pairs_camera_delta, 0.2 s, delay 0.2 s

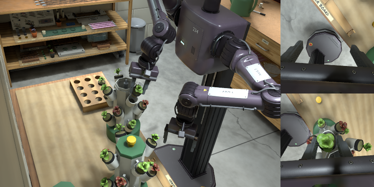R -12 -15 1266, -26 77 58, -96 -15 -23, 43. L 165 216 1284, -8 78 62, -94 -27 22, 110. Base. Camera 1138, 8 -78 -62

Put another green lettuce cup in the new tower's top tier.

R: position x=-9 y=+25 z=+23 grip=-5 | L: position x=+0 y=+1 z=+0 | base forward=+0 left=+0 turn_left=+0.0
